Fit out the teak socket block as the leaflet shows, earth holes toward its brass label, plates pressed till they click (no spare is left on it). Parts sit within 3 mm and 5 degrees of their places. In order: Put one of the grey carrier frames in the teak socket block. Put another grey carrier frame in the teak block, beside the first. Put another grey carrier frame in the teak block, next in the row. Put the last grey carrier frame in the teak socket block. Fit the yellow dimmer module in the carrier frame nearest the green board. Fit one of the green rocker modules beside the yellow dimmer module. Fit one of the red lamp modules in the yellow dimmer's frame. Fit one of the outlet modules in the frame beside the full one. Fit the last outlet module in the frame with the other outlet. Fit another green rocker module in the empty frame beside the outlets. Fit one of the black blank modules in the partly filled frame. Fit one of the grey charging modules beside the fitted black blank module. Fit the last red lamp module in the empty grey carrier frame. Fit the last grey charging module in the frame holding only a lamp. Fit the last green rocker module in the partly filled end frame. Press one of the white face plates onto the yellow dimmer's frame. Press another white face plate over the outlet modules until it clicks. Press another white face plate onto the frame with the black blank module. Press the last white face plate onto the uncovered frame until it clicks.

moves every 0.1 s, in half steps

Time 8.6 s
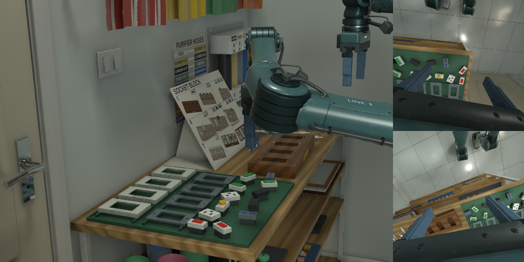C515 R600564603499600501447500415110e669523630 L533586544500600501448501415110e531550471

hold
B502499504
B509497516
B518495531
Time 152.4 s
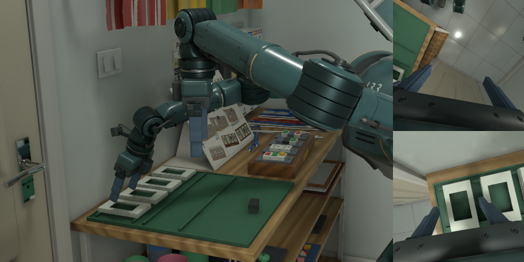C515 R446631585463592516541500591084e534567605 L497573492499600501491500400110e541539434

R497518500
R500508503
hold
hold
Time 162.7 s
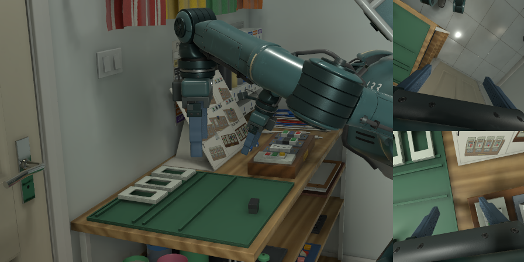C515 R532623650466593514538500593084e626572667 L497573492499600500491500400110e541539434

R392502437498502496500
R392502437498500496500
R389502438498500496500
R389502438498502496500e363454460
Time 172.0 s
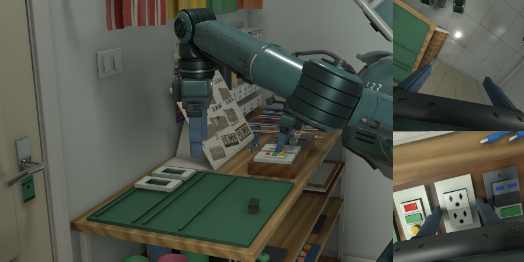C515 R566635685474596511537499593071e651584655 L497574492499600501491501400110e541539434

hold
hold
R500498500500500500500
hold
hold
hold
R500500500
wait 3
R500500500500500500513
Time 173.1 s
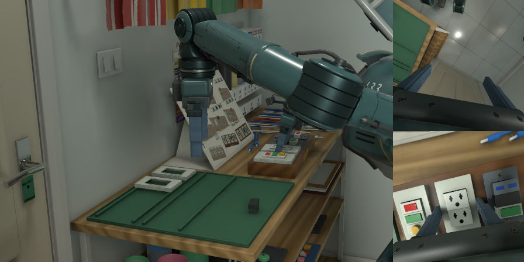C515 R566635685474596511537499593071e651584655 L497573492499600501491501400110e541539434

hold
hold
hold
hold
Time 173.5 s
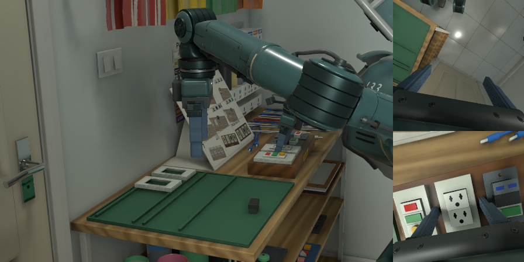C515 R565635685474596511537499593084e651584655 L497573492499600501491501400110e541539434

R500488500
R500470500
R489456492
R467448481500500497500
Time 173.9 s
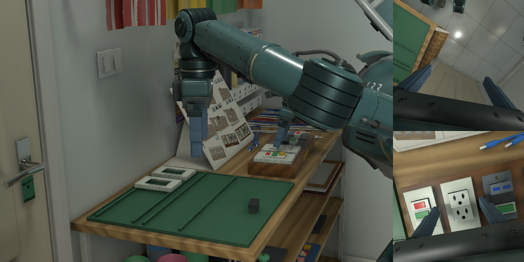C515 R564627683474596511537499593084e650583656 L498573492499600501491501400110e541539434

R439460465498500496500e445482534
R411482449498502496500e421470543
R394498439498502496500e399458545
R392502437498502496500e387450538
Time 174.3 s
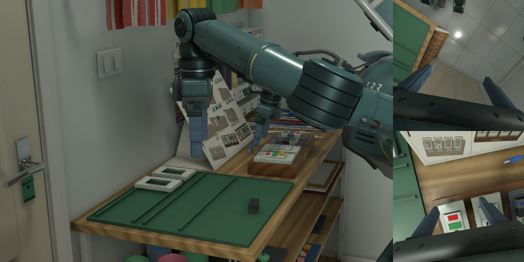C515 R543623672478597510538499593084e634576664 L497573492499600501491500400110e541539434

R391500439498502496500
R392502437498502496500
R392502437498500496500
R392502437497500498500
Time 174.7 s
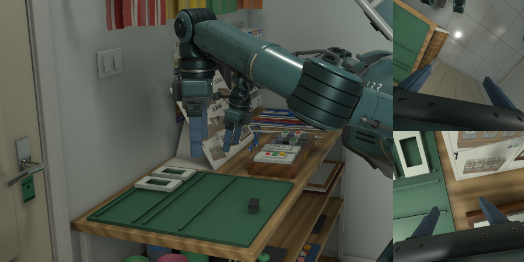C515 R519623659481598509539499592084e606563669 L497573492499600500491500400110e541539434

R391502439497502498500
R391500439498502496500
R391500439e377474451
R391500439498502499500e382480440
